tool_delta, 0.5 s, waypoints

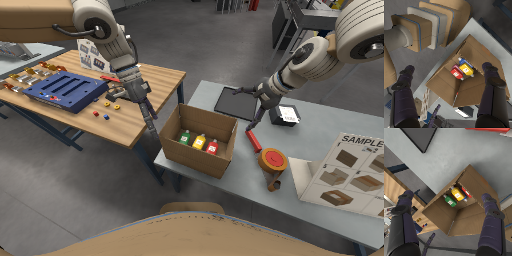R 185 334 345, -27 90 33, 26 40 -88, 126, tips 0 -75 146, 0 74 147. L -124 332 273, 28 90 -33, -25 41 88, 126, tips 0 74 146, 0 -74 147. Base. Head 0 52. Camera 591, 0 79 61, 100 0 0

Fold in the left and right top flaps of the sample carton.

R494513566500500500500t500501500i500500500 L497516566500500500500t500500500 B500500500 E499500
